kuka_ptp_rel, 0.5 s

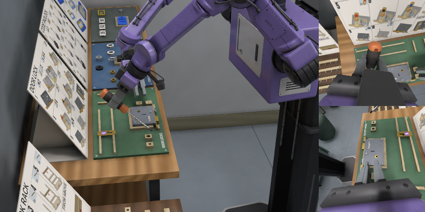R joints 109 65 51 110 -27 -53 116, 456 -171 65, -1 71 -71, 100 2 0, 16. L joints 147 -14 24 99 -24 -17 26, 575 0 146, 51 -17 -84, -48 -87 -11, 32. Torso joints 749. Base. Camera 818 1435 993, -22 -83 -51, -96 27 -1

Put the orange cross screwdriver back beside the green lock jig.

R: PTP_REL {A1 0.03, A2 0.13, A3 -0.02, A4 0.07, A5 -0.02, A6 -0.03, A7 -0.03}
L: PTP_REL {A1 -19.65, A2 10.30, A3 -3.73, A4 -20.65, A5 14.90, A6 -32.17, A7 1.78}
L: GRIP(22.7)
